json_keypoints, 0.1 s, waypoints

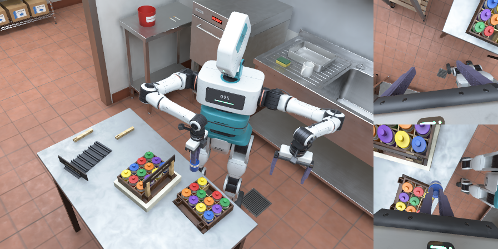R 428 -57 172, -1 -1 -100, -97 24 1, 17. L 433 378 249, 0 0 -100, -1 -100 0, 128. Base. Camera 1437 205 1406, -69 -22 -69, -33 94 4
{"right": {"points": [429.5, -55.6, 291.8, 445.8, -61.4, 171.7, 410.2, -52.8, 172.0]}, "left": {"points": [432.4, 378.0, 368.7, 432.0, 304.0, 248.7, 433.2, 452.0, 248.7]}, "base": [0.0, 0.0, 0.000]}

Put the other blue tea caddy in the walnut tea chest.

{"right": {"points": [479.0, 30.9, 291.8, 489.0, 29.5, 171.8, 469.3, 32.8, 171.8]}, "left": {"points": [432.1, 379.1, 368.7, 432.2, 305.1, 248.7, 432.1, 453.1, 248.7]}, "base": [-0.7, 0.0, 0.000]}
